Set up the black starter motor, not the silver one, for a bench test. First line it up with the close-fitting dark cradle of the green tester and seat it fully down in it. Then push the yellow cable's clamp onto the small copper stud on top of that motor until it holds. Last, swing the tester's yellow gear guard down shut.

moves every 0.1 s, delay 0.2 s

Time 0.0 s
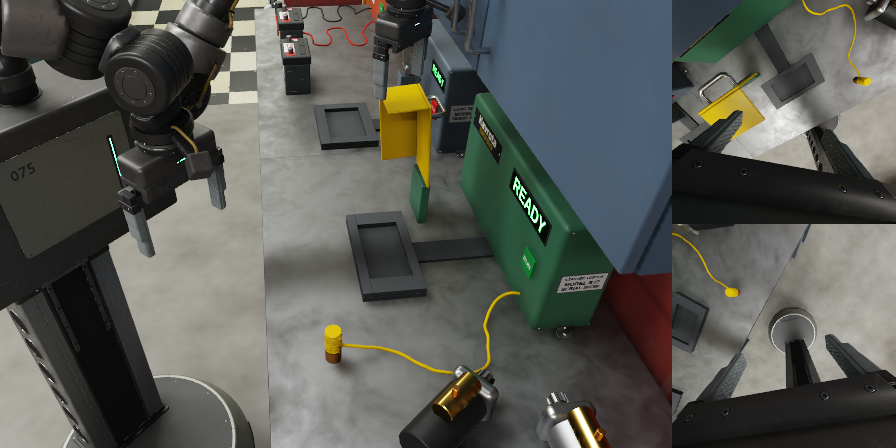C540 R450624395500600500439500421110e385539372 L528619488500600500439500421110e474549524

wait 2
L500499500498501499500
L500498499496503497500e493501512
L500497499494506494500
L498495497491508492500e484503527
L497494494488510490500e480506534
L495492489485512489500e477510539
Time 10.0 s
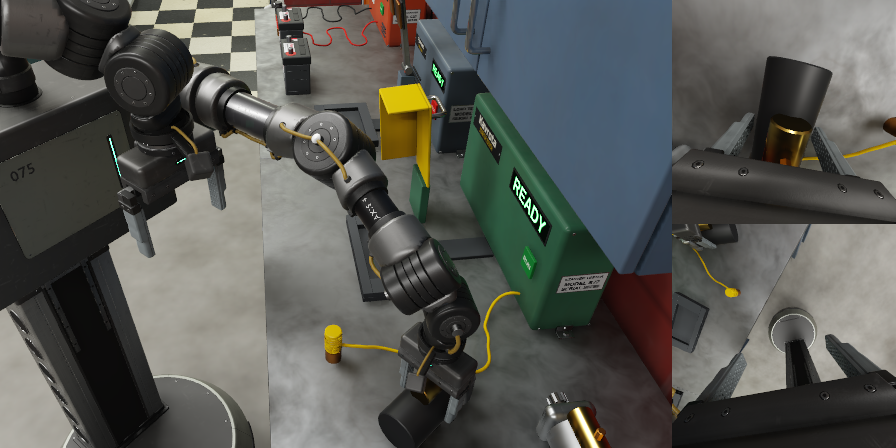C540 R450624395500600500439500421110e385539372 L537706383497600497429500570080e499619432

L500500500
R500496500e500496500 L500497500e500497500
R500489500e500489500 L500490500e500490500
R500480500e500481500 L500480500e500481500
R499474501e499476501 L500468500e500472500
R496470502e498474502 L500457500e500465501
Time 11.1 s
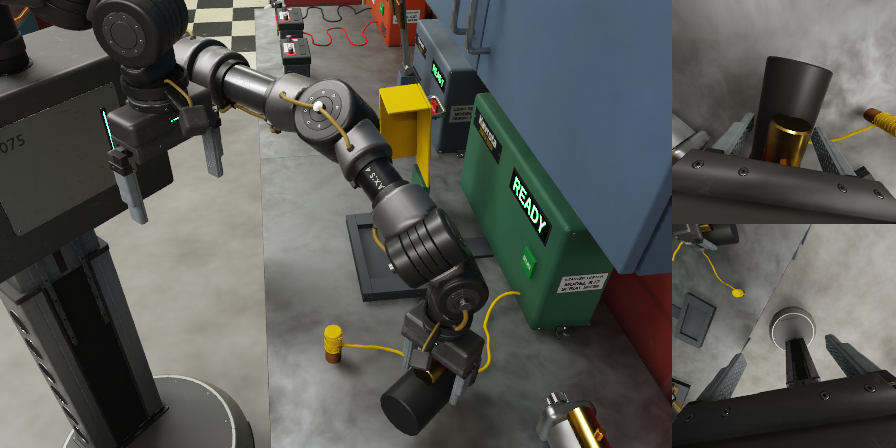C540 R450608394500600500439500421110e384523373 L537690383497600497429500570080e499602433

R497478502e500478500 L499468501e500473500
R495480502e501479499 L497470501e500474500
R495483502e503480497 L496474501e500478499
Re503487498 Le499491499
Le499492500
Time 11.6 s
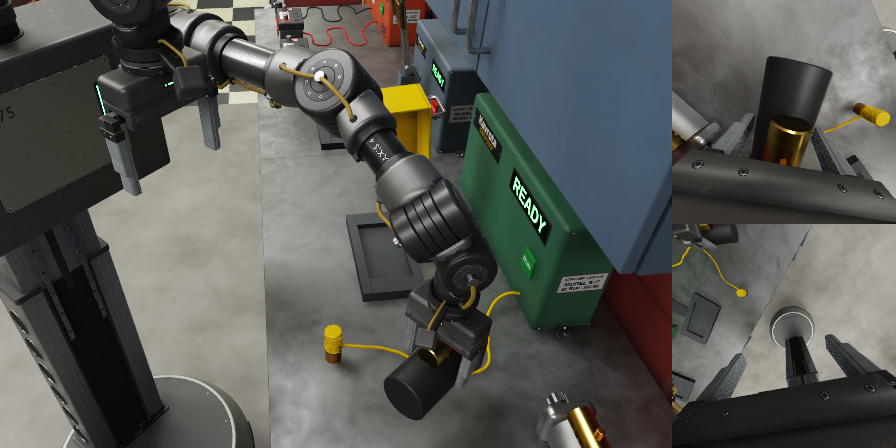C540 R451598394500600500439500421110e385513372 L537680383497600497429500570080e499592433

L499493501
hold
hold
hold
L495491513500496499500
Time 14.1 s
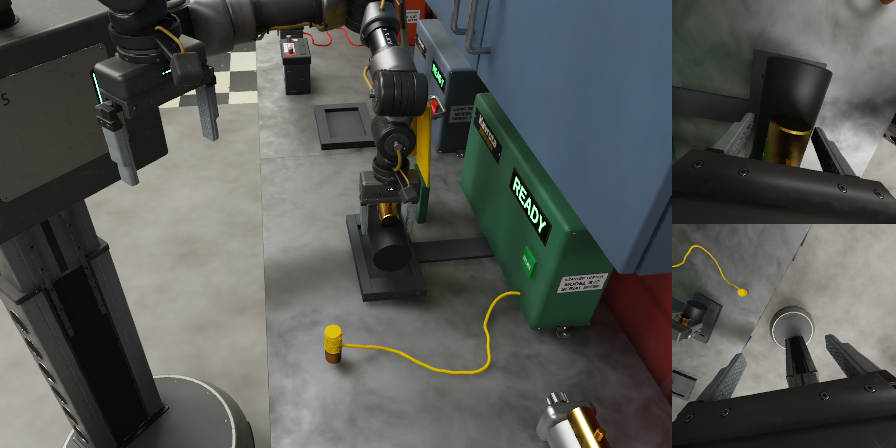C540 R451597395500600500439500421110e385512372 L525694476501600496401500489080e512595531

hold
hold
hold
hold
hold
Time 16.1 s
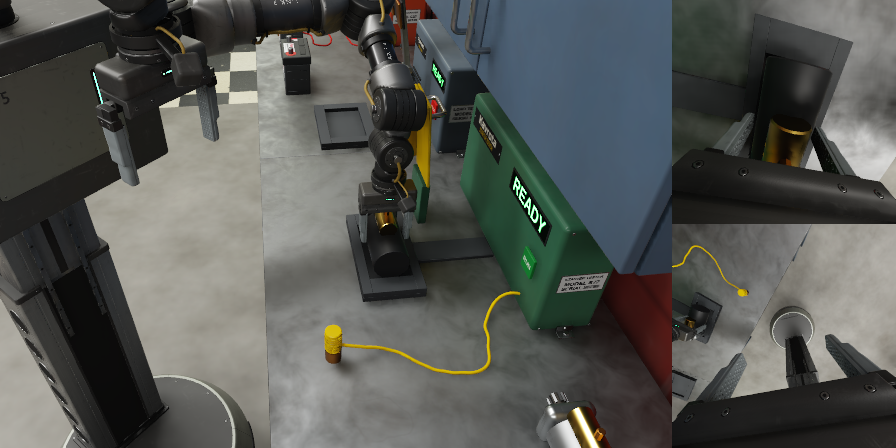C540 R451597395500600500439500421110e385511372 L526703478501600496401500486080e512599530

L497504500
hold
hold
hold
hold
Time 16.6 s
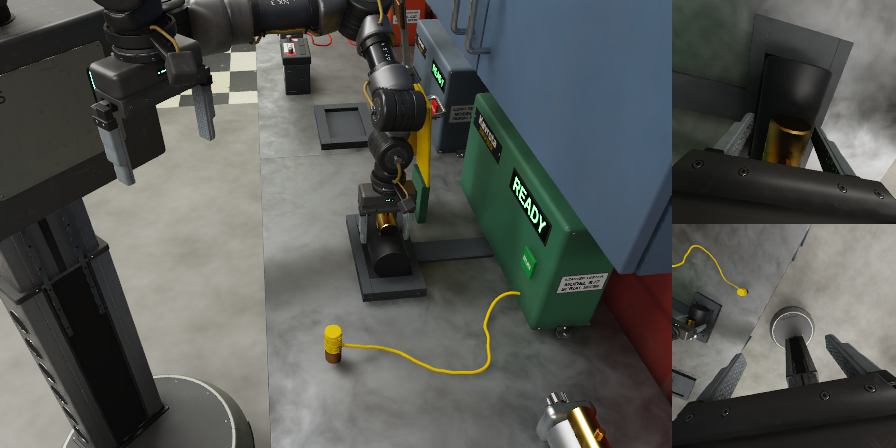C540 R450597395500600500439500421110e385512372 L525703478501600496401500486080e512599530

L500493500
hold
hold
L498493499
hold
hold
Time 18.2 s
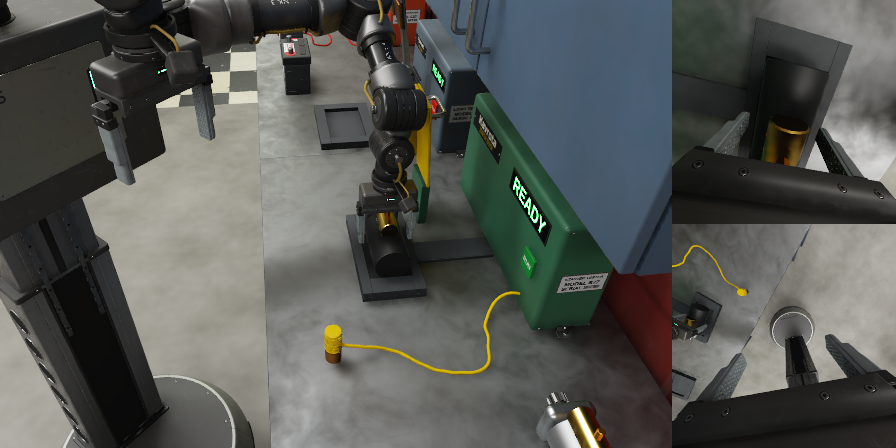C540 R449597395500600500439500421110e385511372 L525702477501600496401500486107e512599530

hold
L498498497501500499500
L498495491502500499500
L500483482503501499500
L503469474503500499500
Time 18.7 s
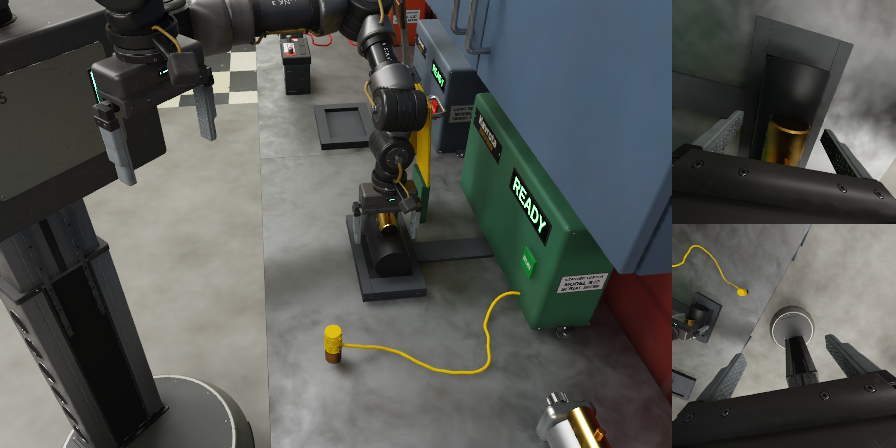C540 R450597395500600500439500421110e385512372 L525702477501600496401501486108e513599528

L502460466502500498500
L497461462500500497490
L488469458497500497500e507482474
L478479456495499498482
L471487454495499500500
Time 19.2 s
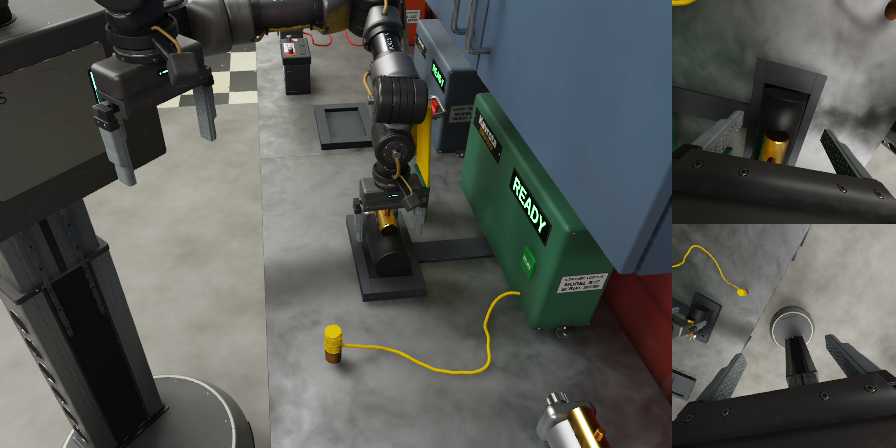C540 R450597395500600500439500421110e385512372 L524686460505600498401505487104e517591517

L467493453494499501491
L468499452494499501500
L469503451494498501492e505504461
L471509452494498501500e503507458
L473513451493499501494e501512457
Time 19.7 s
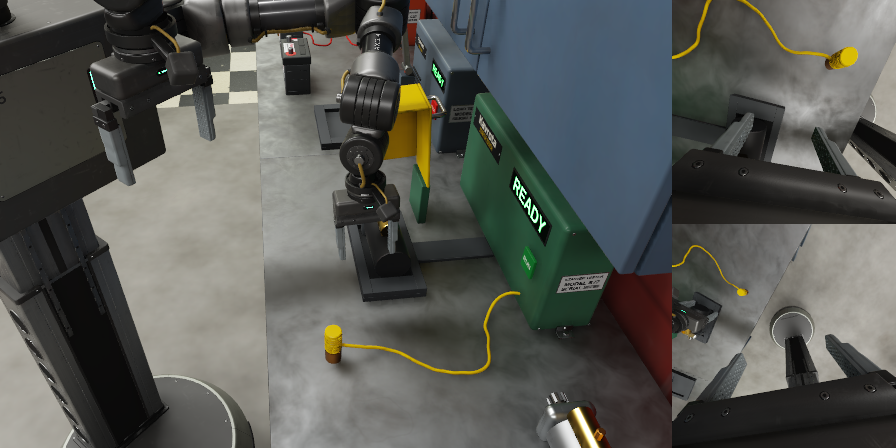C540 R450597395500600500439500421110e385511372 L511682440505599489401504484074e520591499

L477518455494499500500e500517460
L482516458494499500497e499516466
L486515469496499501500
L491511477497499501500
L495505487498500500500
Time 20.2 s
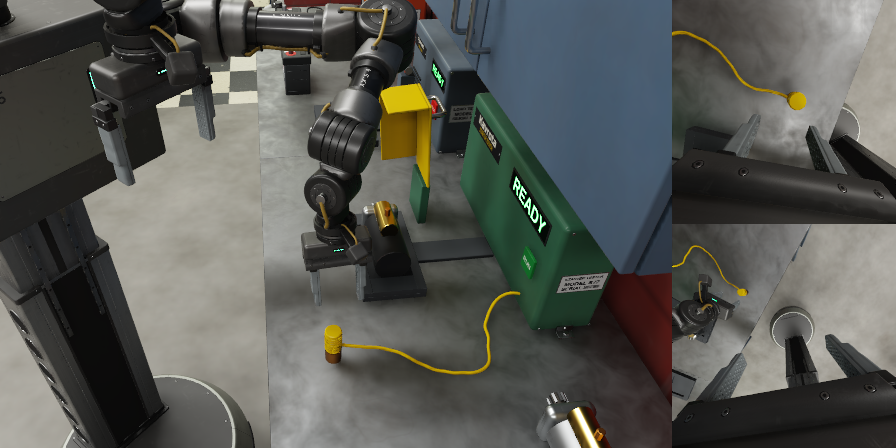C540 R450597395500600500439500421110e385512372 L500690417505598480402501482064e519598481

hold
hold
hold
hold
hold
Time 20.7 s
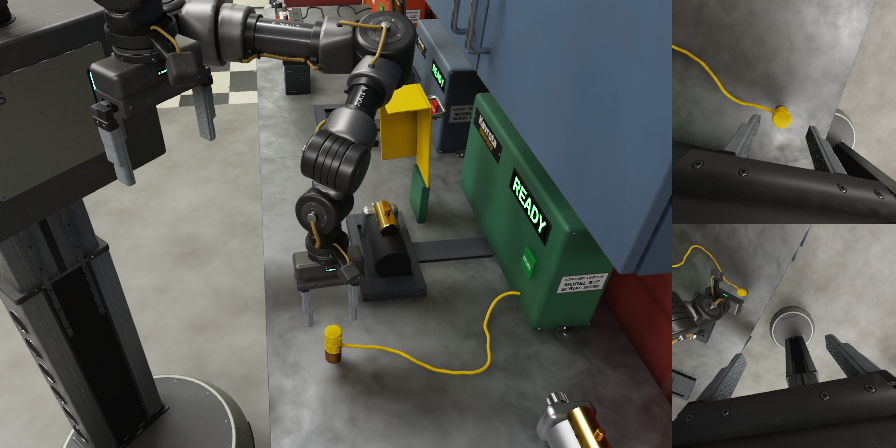C540 R450597395500600500439500421110e385512372 L498692413504597478402500481064e519599478

L501501500
L502502501
L502501501
hold
hold
L500500500
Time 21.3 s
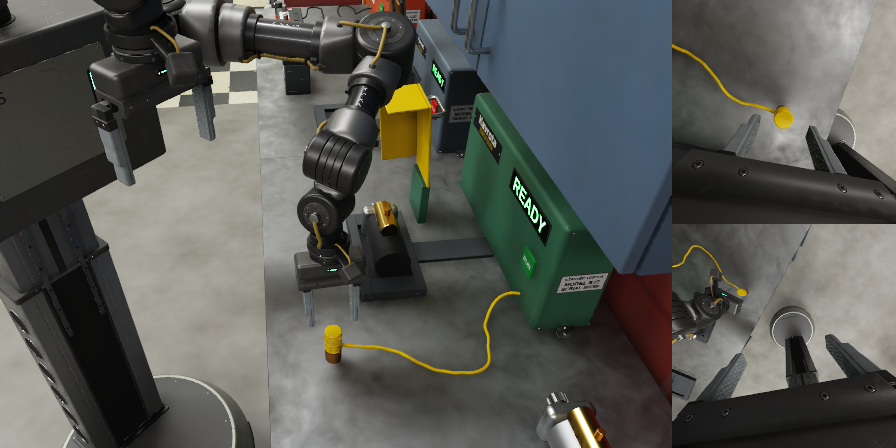C540 R450597395500600500439500421110e385512372 L499692413504597478402500481064e519600479

L500500500500500500493
L500507499
L500516498499500500484
L500525496
L501529494499499500496
L501527494
L500521496500500500500
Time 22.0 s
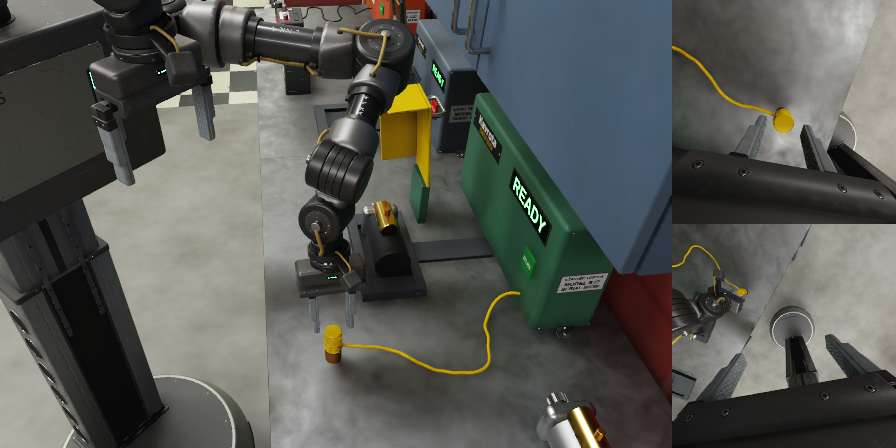C540 R450597395500600500439500421110e385512372 L499699412504597477402500481044e518606477

L500511497e498505494
hold
L500500500
L500500501500500500460
L500500500500500500460
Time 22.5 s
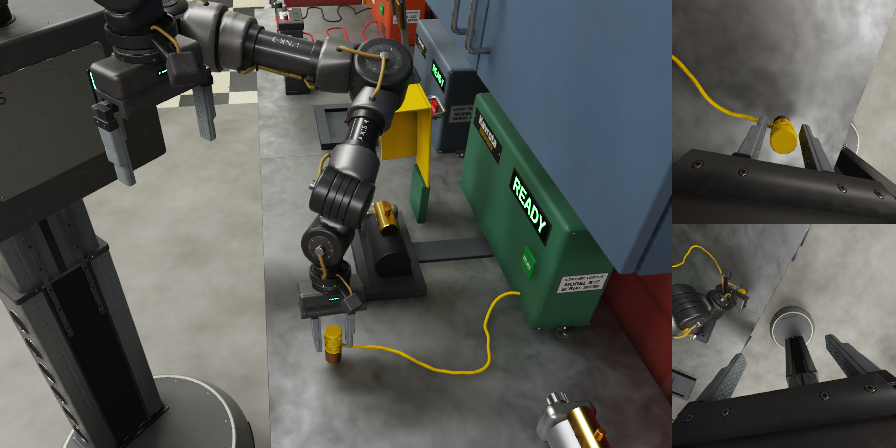C540 R450597395500600500439500421110e385512372 L499706410504597478402500481044e518609475

L500500500500500500460
hold
L500500500
L500499500500500500469
hold
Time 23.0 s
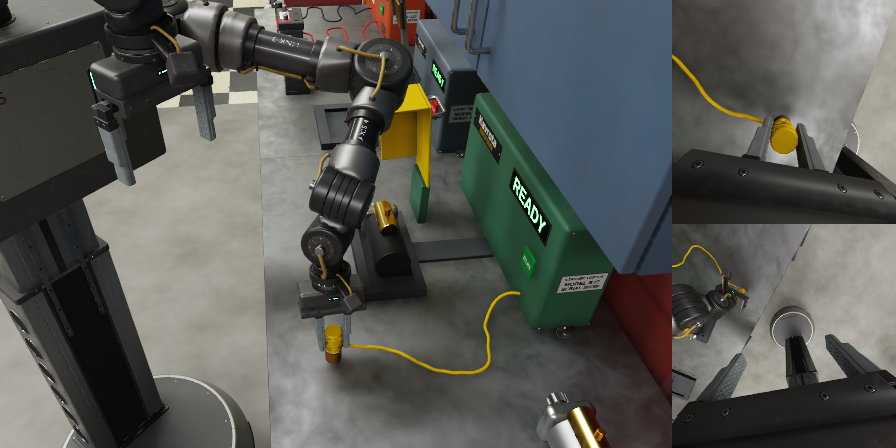C540 R450597395500600500439500421110e385512372 L499706410504597478402500481029e518610476

hold
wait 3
L501488502
L502476506500499500500
L508466518
L512465532500498500500
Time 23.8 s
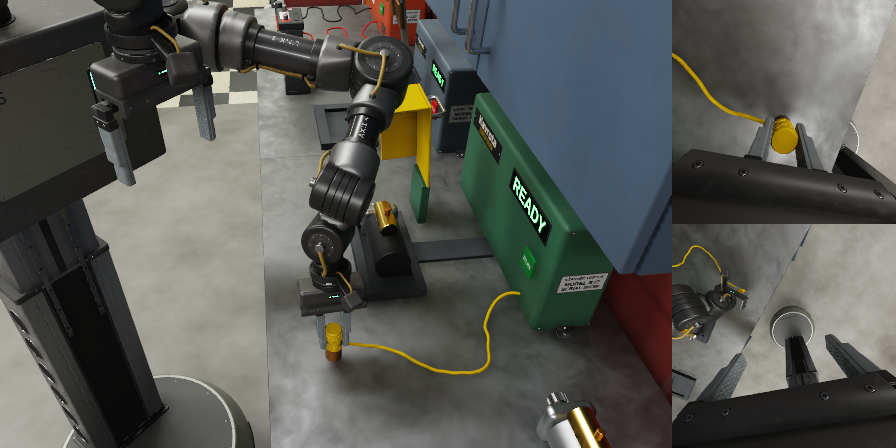C540 R450597394500600500439500421110e385512372 L500702411505597477402500481029e518607477

L517463542500498500500e505471548
L518465545500498500500
L519465546500498500500
L518466545501498500500
L518466545501498500500
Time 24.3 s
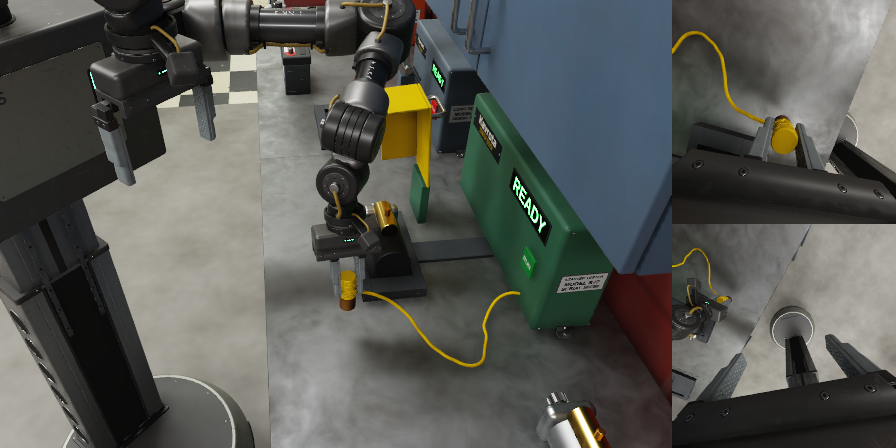C540 R450597395500600500439500421110e385512372 L508683432506597477403500477029e520594500

L518466545501498500500
L519468547500497500500e483483555
L520471548500497500500
L520477550
L521483551501498500500
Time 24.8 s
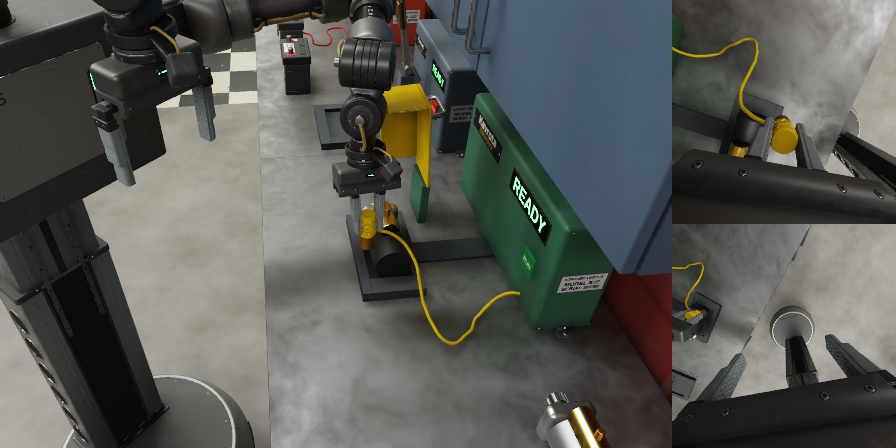C540 R450597395500600500439500421110e385512372 L516669453507597477404500474029e513586527

L521493550501498500500
L518503544501498500500
L512511530500498500500
L507514517
L503510505
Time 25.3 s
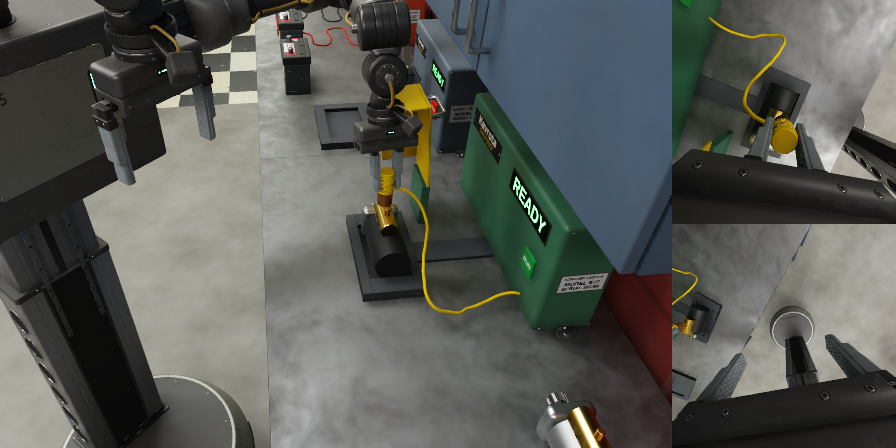C540 R450597395500600500439500421110e385512372 L525666475507597478404500471029e502590547

hold
hold
hold
hold
hold
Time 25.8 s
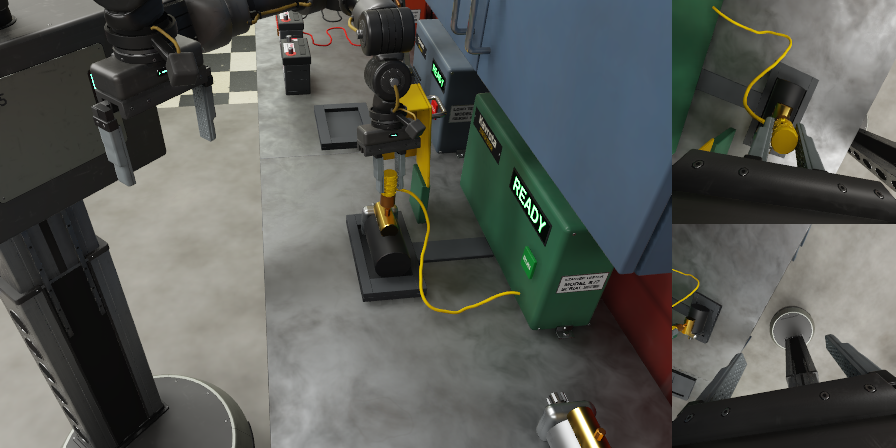C540 R450597395500600500439500421110e385512372 L526669476507597478405500470029e501592548

L501505501
L501511501
L501513501
L500511500
L500510500
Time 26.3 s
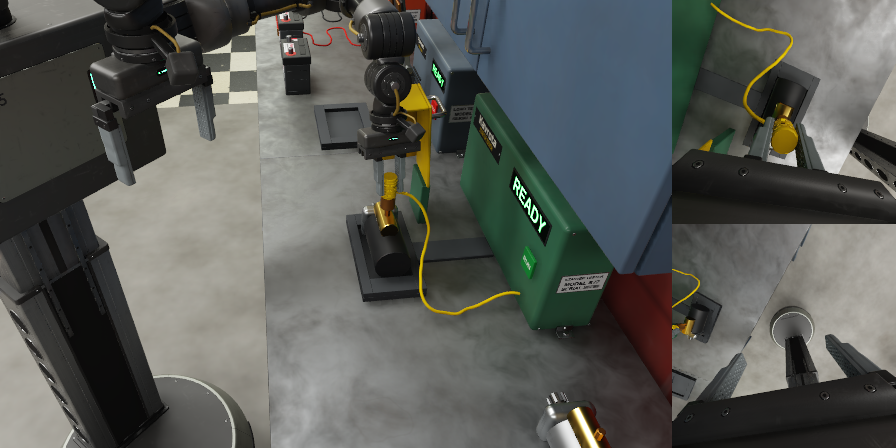C540 R450597395500600500439500421110e385512372 L526672477507597478405500470029e502593548

L499510500
L500508500
L500508500
L500505500
hold
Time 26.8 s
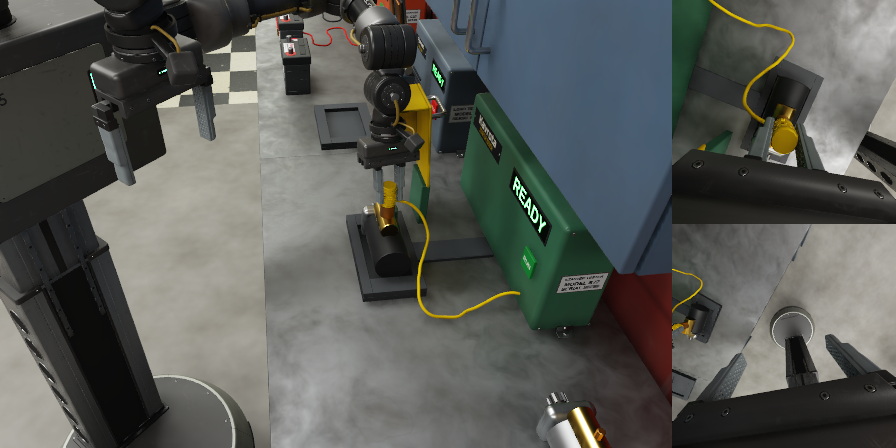C540 R450597395500600500439500421110e385512372 L526677477507597478405500470029e502594547

hold
hold
L501500500
hold
hold
hold
L500500500
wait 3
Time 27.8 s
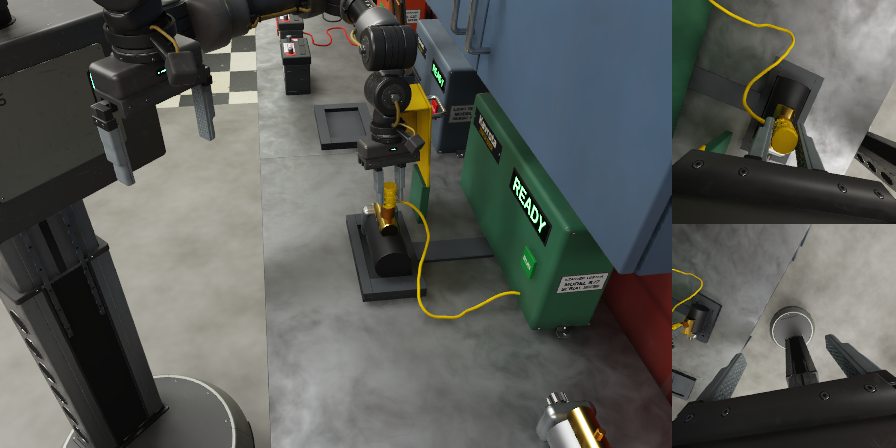C540 R450597395500600500439500421110e385512372 L526677477507597478405500470029e502594547

L500500500500500500519
hold
hold
hold
hold
hold
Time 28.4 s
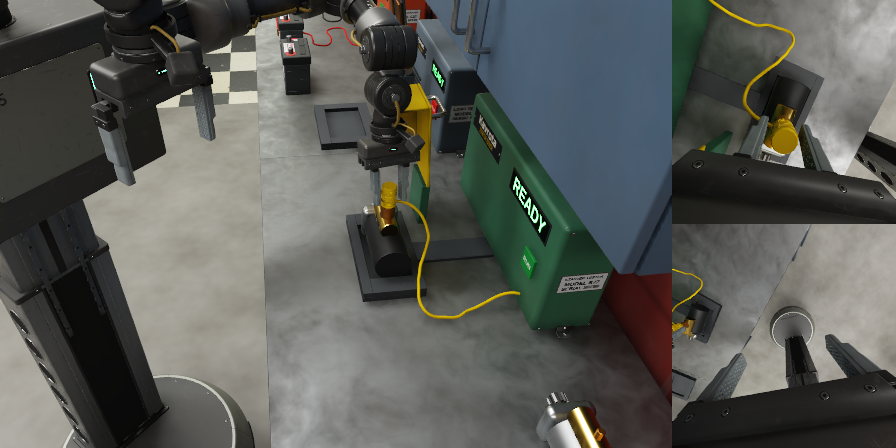C540 R450597395500600500439500421110e385512372 L527677477507597478405500470048e502594547

L499497500
L499488503
L498477505499499499497
L498464506496497495500
L499456505492494492500
L501459504489492489500
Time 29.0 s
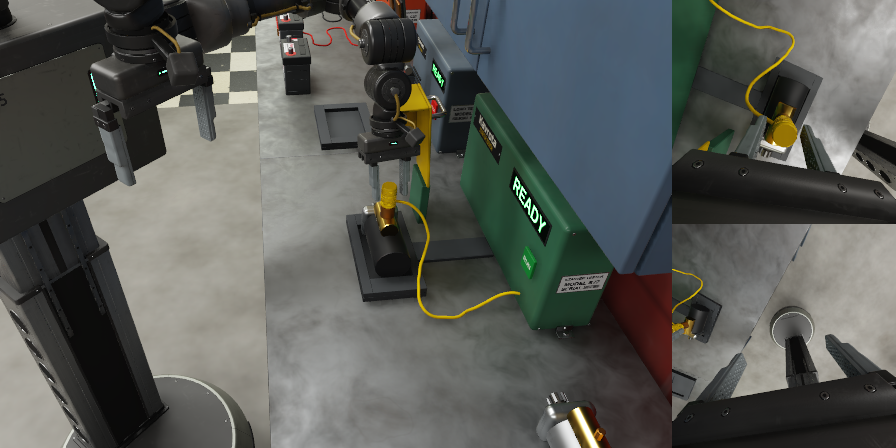C540 R450597395500600500439500421110e385512372 L526671478508597477405501469048e499593551

L502467502487492488494
L503473500486492488500
L503475500485491489496
L504476501485491490500
L505475503484491490496
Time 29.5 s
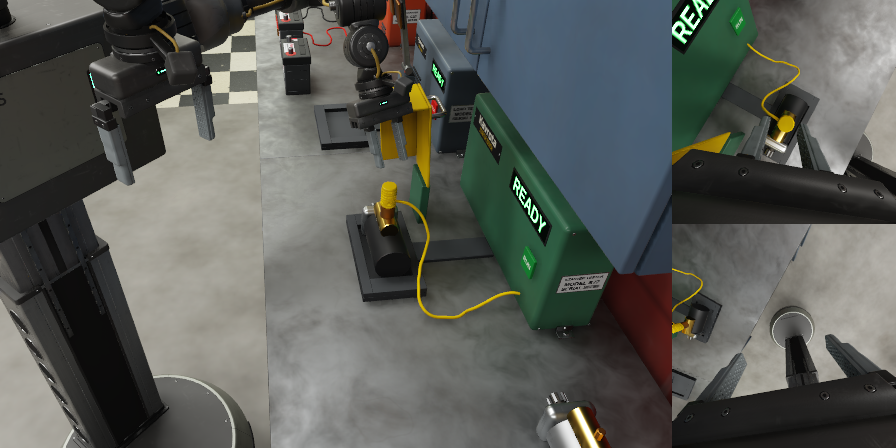C540 R450597395500600500439500421110e385512372 L527652479532585459412511454035e486597565

L506475506484491491500e466521523
L508475509483491492494e465524520
L511476514483490494500
L515479520483489497493
L520483529484488501500
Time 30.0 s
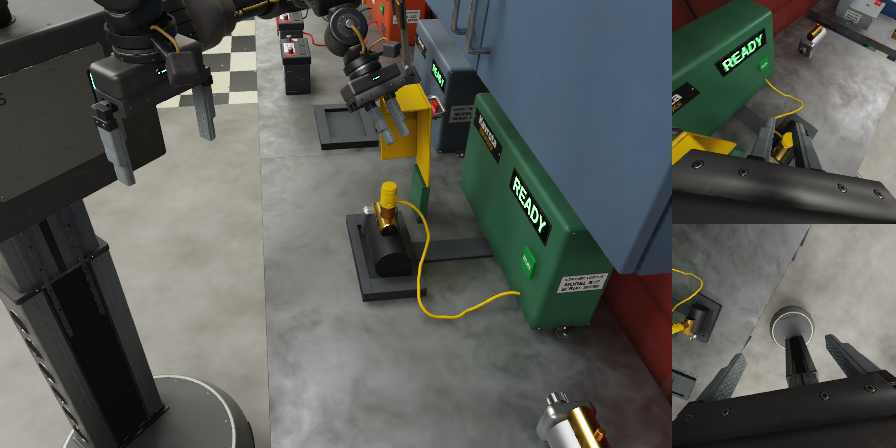C540 R450597395500600500439500421110e385512372 L530641482549568446421509440025e470607575

L525488536485488506492e474518509
L529492542486488509500e481513506
L531494545487488511490e489508503
L530497545488489511500e494503502
L527499541489490510500e497501501
